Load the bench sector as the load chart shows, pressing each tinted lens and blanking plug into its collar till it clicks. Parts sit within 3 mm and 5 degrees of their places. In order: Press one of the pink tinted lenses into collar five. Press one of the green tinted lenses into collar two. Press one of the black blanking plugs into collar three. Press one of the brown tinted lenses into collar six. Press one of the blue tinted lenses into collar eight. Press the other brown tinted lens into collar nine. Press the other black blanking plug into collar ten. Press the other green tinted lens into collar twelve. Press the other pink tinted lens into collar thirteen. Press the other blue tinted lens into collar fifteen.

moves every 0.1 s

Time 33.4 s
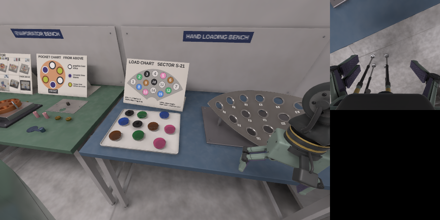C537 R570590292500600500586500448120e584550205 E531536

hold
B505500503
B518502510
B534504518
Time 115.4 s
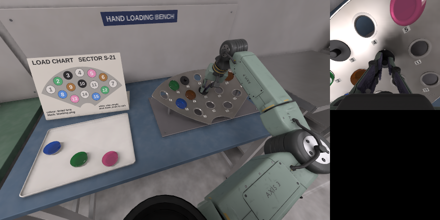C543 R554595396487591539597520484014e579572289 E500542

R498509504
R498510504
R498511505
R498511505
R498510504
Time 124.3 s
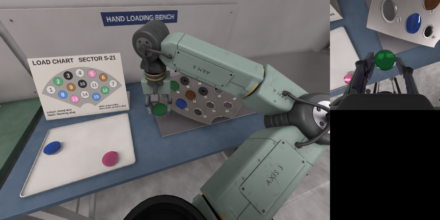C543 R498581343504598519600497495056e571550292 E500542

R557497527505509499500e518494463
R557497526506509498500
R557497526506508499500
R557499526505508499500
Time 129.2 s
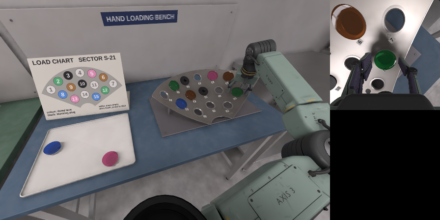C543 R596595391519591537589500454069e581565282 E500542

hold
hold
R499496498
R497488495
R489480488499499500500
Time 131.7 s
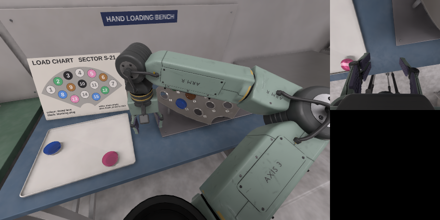C543 R481592326502600509599497516074e566545296 E500542

R441511469494491501500e458500546
R443512471495493501500e454506547
R444514471496494502500e450509544
R453514475497495502500e455513537
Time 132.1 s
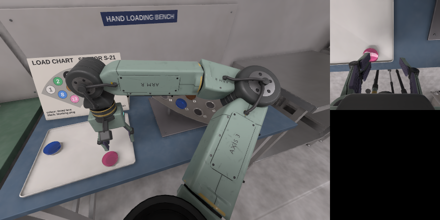C543 R457597312501600502596499527074e546545315 E500542

R469513484498496501500e469511524
R483509491
R493504496
hold
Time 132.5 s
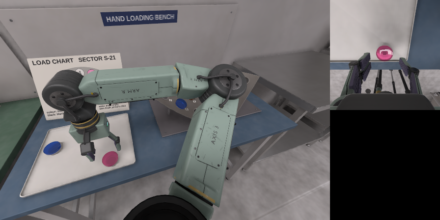C543 R448601308500600501595499530074e537548322 E500542

hold
R500506501
R499513501
R499521501
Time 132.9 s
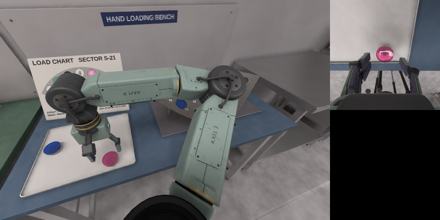C543 R448604308500600500595500530074e537549323 E500542

R500526500
R500524500
R500516500
R500507500
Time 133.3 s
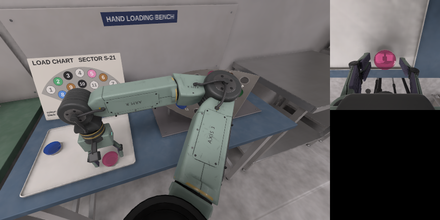C543 R448614308500600500595500530074e537553324 E500542

hold
hold
R500500500500500500460
R500500500499500500460
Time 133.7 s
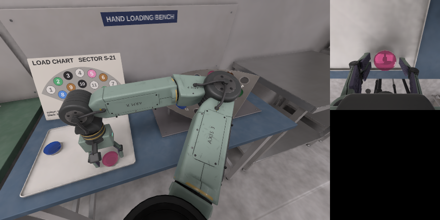C543 R447614308500600500595500530071e537553324 E500542

R500500500499500500460
R500500500500500500460
R500500500500500500460
R500500500500500500490
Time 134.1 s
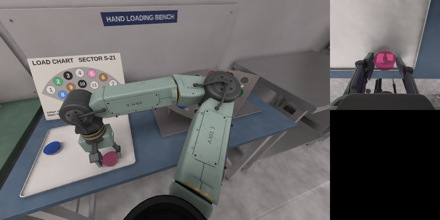C543 R447614308500600500595500530057e537554324 E500542

R500500500500500500490
R500500500500500500490
hold
hold
R500492500
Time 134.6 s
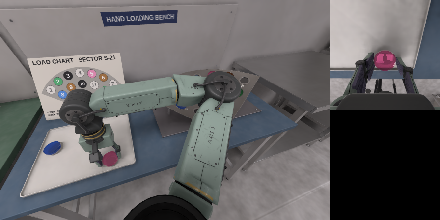C543 R448614308500600500595500530056e537554324 E500542

R501482500
R507471504501501501500
R516467509501502501500
R531468516501503502500
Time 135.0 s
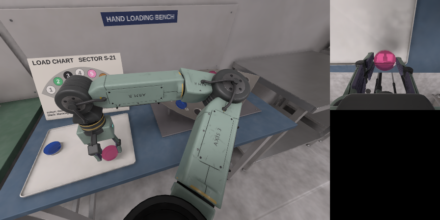C543 R450605309499600500596501530056e541551321 E500542

R544473523501504502500
R552478528501504503500
R554483528501505503500e548515463
R555487529502505503500e546503453
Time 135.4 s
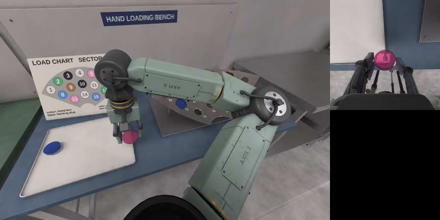C543 R471593321493600502597506523056e562556307 E500542

R555490529503506503500e540501452
R555492529503506503500e534499451
R556493531502506504500e528506457
R555494530502506504500e522508463
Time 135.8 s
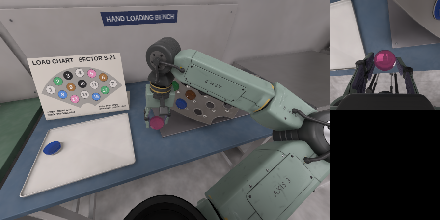C543 R492589332489599506598510516056e577558287 E500542

R554496530502506503500e517502465
R555498530503506503500e513505471
R555499531503506503500e511511479
R554502531502505503500e508514487
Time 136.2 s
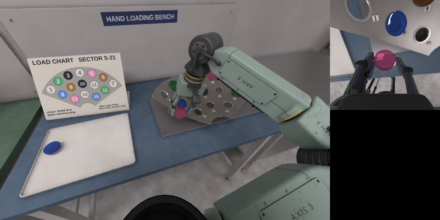C543 R519588346482598511598517507056e583561275 E500542

R553504531502505503500e505513493
R550509530502504502500
R546513529502504502500
R529516521
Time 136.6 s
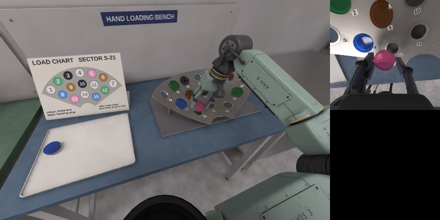C543 R538590358479597513598521502056e585567273 E500542

R513516512
R503510506501501499500
hold
hold
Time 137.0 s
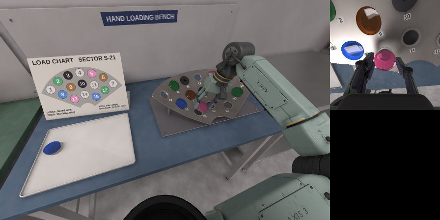C543 R544595362479596515598522500056e585570274 E500542

hold
R499505500
R497510501
R497512502
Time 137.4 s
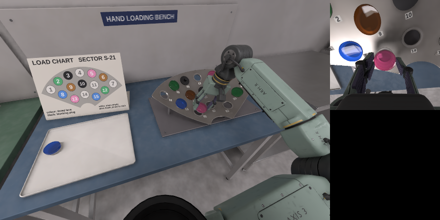C543 R544597362479596515598522500056e585571274 E500542

R497513502
R497513501
R497511501
R497510502
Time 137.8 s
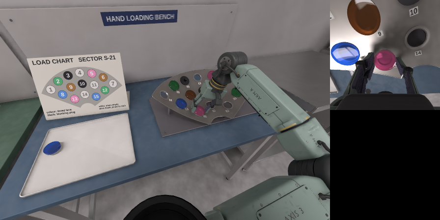C543 R542603363479596515598522500056e586574274 E500542

R498509502
R498511502
R497512502
R497512502
R497511502
R499506501
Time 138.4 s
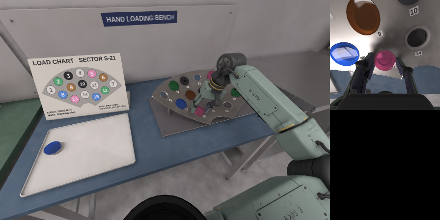C543 R542603364479596516598522500056e586574275 E500542

R500501500
R500499500
R500498500
R500497500
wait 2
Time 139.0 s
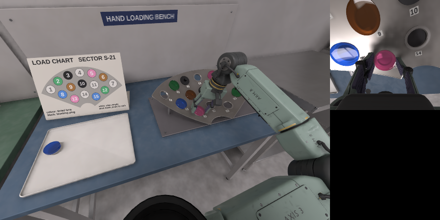C543 R542603363479597515598522500056e586574274 E500542

R500497500500500500513
hold
hold
hold
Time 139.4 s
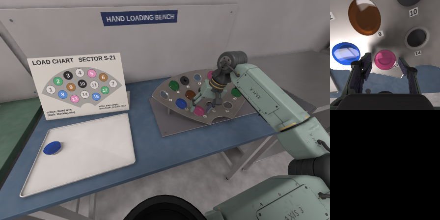C543 R542602363479597515598521500069e586573274 E500542

hold
hold
R501496499
R503488498
R500477495
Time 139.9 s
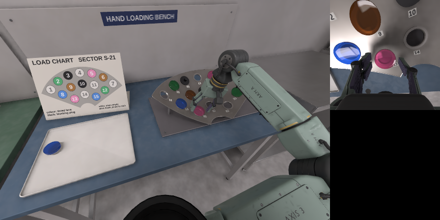C543 R543600363479597515598522500069e586572274 E500542

R494469491500499499500
R479468487499498499505
R462472484499498499500
R449480483499497498500
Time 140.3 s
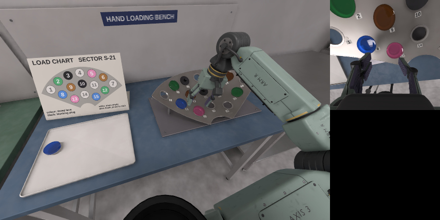C543 R534587358480597514598520502072e584564275 E500542

R443488483499497498500e490479514
R441493483498497498500
R441497483498497498500
R439499484499496498500
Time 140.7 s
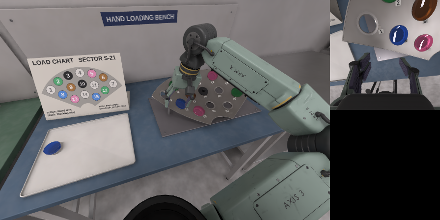C543 R509583350483598512598516506074e579556283 E500542

R439501484499496498500
R440502484498496498500
R440503484498496498500e470479531
R441504485498496498500e467484533
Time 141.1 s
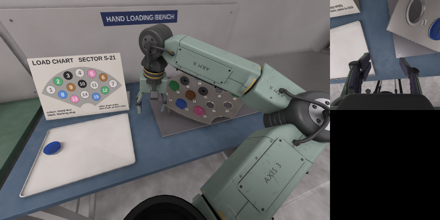C543 R486584344486599509599513511074e568547296 E500542

R441505485498496498500e462497541
R441506486499496498500e458499541
R440507486499495498500e452503542
R441507485499495498500e448502538
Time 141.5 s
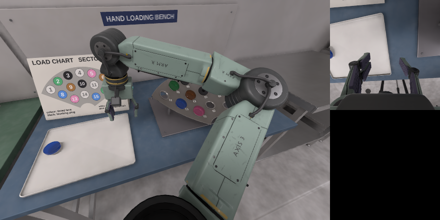C543 R457586337491599506598508517074e549546314 E500542

R441507486498496498500e446496530
R440508486499496498500e442496526
R440508486499496498500e439508526
R441509486499497498500e438509521
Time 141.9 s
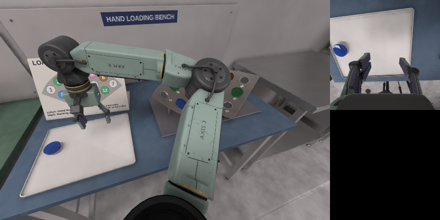C543 R432590330495600503597505523074e524546326 E500542

R440510486499497498500
R440510486499497498500
R441511486499497499500
R441513487500497500500
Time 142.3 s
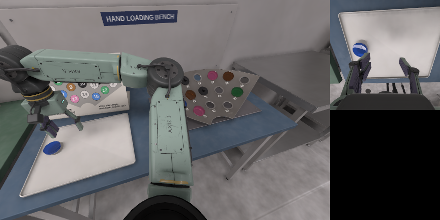C543 R409593325498600501596501527074e496547330 E500542

R443514488500497500500
R454514490500498500500
R470512494500499500500
R484509497
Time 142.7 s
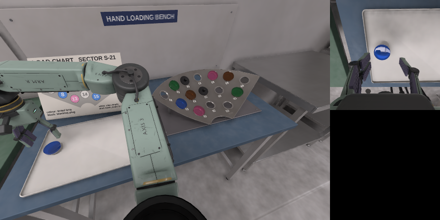C543 R386600319500600500595500530074e476550328 E500542

hold
R499501501
hold
hold
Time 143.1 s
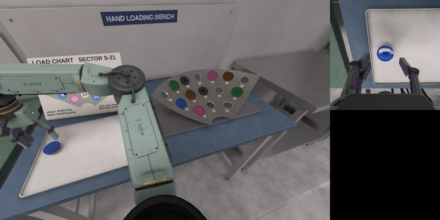C543 R385601319500600500595500530074e474551327 E500542

R501506501
R501512501
R500522501
R500527501
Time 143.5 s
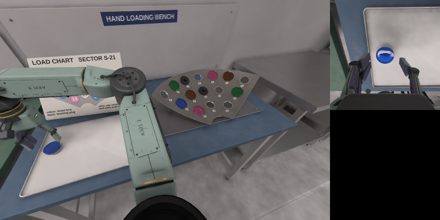C543 R385606319500600500595500530074e475553328 E500542

R500525500
R500516500
R500508499
hold
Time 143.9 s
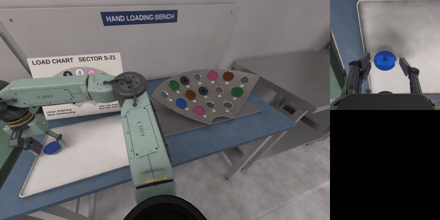C543 R385614319500600500595500530074e475557330 E500542

hold
R500500500500500500460
R500500500500500500460
R500500500500500500460
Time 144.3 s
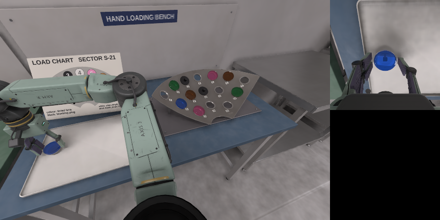C543 R385614319500600500595500530066e475557330 E500542

R500500500500500500460
R500500500500500500460
R500500500500500500490
R500500500500500500490
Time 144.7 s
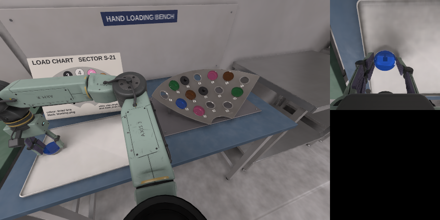C543 R385614319500600500595500530056e475557330 E500542

R500500500500500500490
hold
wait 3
R500490500
R502480501
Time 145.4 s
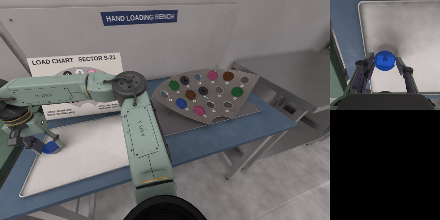C543 R385612319500600500595500530056e475556329 E500542

R511471501
R523468502501502500500
R539469505501503500500
R553472507501504500500
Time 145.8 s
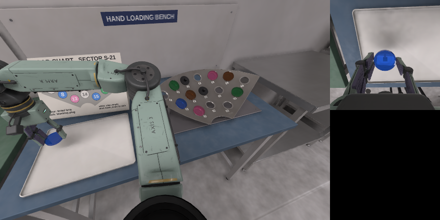C543 R394599321499600502596501528056e484549329 E500542

R560477508501504499500
R563481510502505499500
R563485510502506499500
R564487511501506499500
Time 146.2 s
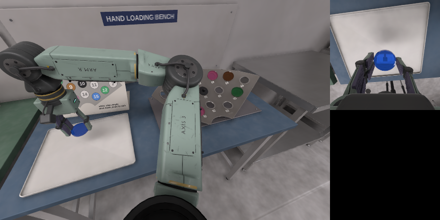C543 R424590325499600505598500520056e511544328 E500542

R563489512501506498500e559496485
R564490513502506499500
R564492513502506499500
R564493514502507499500
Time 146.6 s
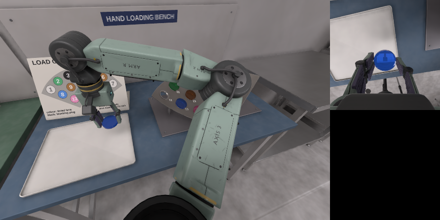C543 R452586330500600508599500511056e537545320 E500542

R563494515502507499500
R565495516503507499500
R565497517503507499500
R564498517503508499500e542499457
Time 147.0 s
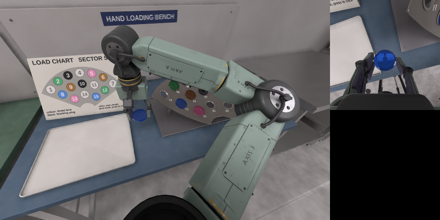C543 R479584337501599513600499500056e559551308 E500542

R564498518503508499500e540497453
R564498518503507499500e534502456
R564500519503507499500e529500455
R564501520503507499500e524502458
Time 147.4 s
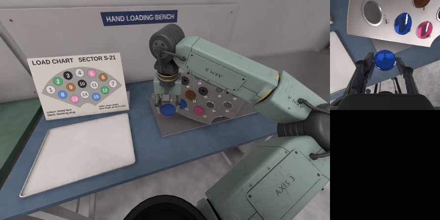C543 R506584345503599516599499489056e574550288 E500542

R563501519503507500500e520509466
R563503521503507500500
R563505522503507499500e512502471
R561506522503507499500e507496474
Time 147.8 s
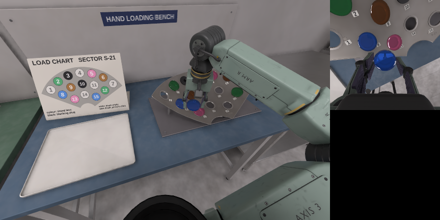C543 R533586354505598519598499479056e581554274 E500542

R561505522503506499500e506503482
R561507523503505499500e506510490
R561509525503505499500
R560510525503505499500
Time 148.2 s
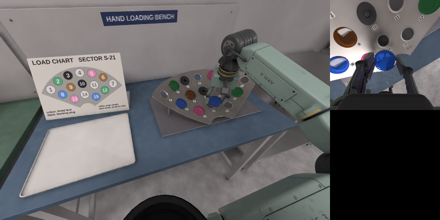C543 R560589364507597522596500472056e584556269 E500542

R557512525502505500500
R553514525502504499500
R539514520502503499500
R523512513
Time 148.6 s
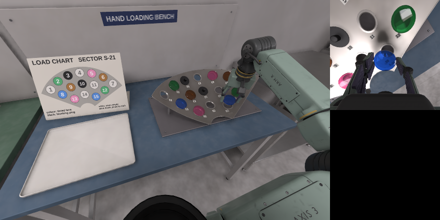C543 R580594373508597524594501467056e584561272 E500542

R511507507
hold
hold
R499500501
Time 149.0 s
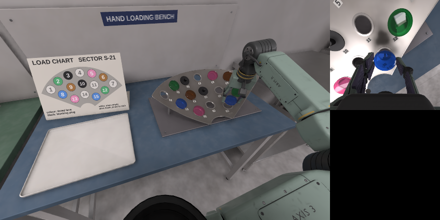C543 R581595374508597524594500467056e584562272 E500542

R499501501
R499505502
R500509503
R501511504
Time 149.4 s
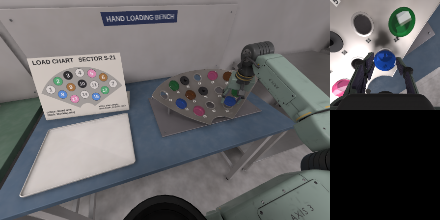C543 R581598375508597524594500467056e584563273 E500542

R501512504
R500512503
R500512502
R501510503
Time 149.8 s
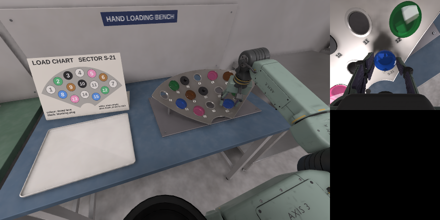C543 R582603376508597524594500466056e585565274 E500542

R501510503
R500510503
R500512503
R500512504
R500511503
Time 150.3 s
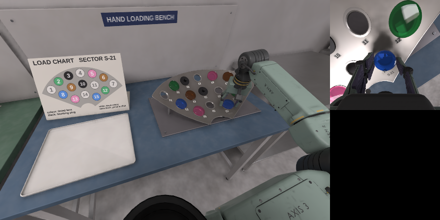C543 R582603377508597525594500467056e585566274 E500542

R500506502
R499501501
R499499500
R499497500
hold
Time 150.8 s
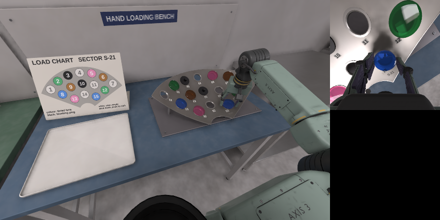C543 R582603376508597525594500467056e585565273 E500542

hold
R499497500500500500513
hold
hold
R500500500
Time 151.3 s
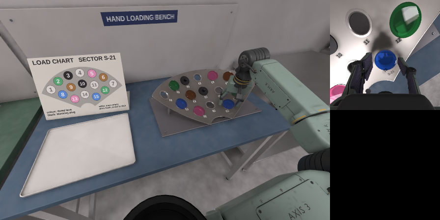C543 R582602376508597525594500467066e585565273 E500542

hold
hold
R500496499
R499490497
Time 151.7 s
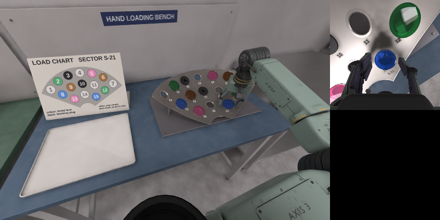C543 R581601376508597524594500467069e585565273 E500542

R498477494500500500511
R497462491
R497452490
R497450490
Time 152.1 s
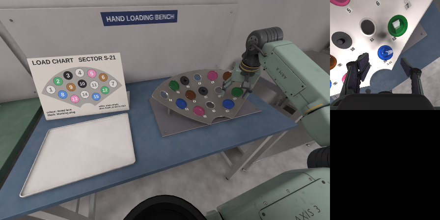C543 R580587372508597525594500467080e583557272 E500542

R498458493
R498471496
R499484498
hold
